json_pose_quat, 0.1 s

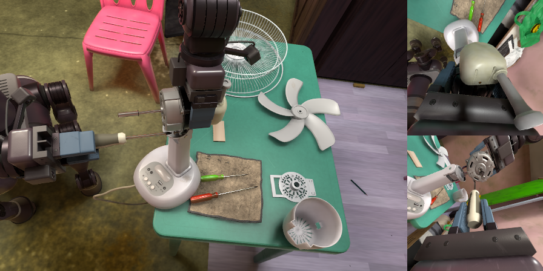R 528 322 1031, 21 98 -4, 16 1 99, 25. L 532 517 1053, 20 -14 -97, 96 -19 22, 74. Camera 788 368 1447, -42 30 -86, 43 90 10
{"right": {"position": [0.528, 0.322, 1.031], "rotation": [0.017, 0.132, 0.710, 0.691], "gripper": 0.025}, "left": {"position": [0.532, 0.517, 1.053], "rotation": [0.118, 0.771, 0.625, 0.032], "gripper": 0.074}}

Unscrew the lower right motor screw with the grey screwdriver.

{"right": {"position": [0.527, 0.322, 1.029], "rotation": [-0.157, 0.305, 0.651, 0.677], "gripper": 0.000}, "left": {"position": [0.531, 0.516, 1.055], "rotation": [0.125, 0.770, 0.626, 0.023], "gripper": 0.065}}
